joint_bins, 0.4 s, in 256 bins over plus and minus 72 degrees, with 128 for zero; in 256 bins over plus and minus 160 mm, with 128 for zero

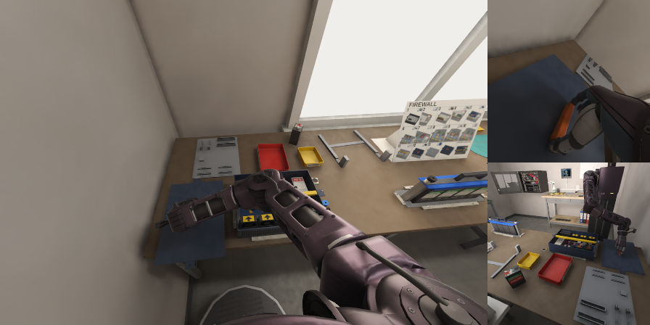R joints 63 -2 -108 80 27 -78 107, 461 117 24, 0 -1 -100, 99 -11 0, 44, tips 13 1 105, 14 78 106, 5 36 54, -8 35 48, -18 34 44. Torso joints 761. Base. Head -12 48. Camera 130 -17 661, 65 -14 -74, -21 -98 0

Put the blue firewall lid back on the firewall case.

132 128 127 132 132 126 129 91 128 128 128 128 128 128 128 129 127 128 128 128 128 129 127 128 128 128 128 128 128
